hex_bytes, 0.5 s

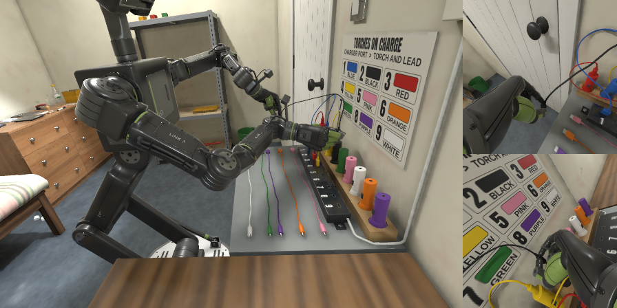R 320 305 695, 95 19 23, 24 -2 -97, 1, tips 17 35 107, 18 57 108, 7 45 63, -10 43 56, -22 42 51. L 163 311 949, 30 92 -24, -63 0 -78, 4, tips 13 -33 125, 16 -60 126, 7 -44 64, -10 -43 57, -21 -41 51. Base. Camera 1241, -5 44 90, 99 11 0

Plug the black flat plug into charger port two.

8048177FA800800800FFF800800800800800800800800800800800800800800800813813800800800800FFF800800800800800800800800800800800800800800800800800800
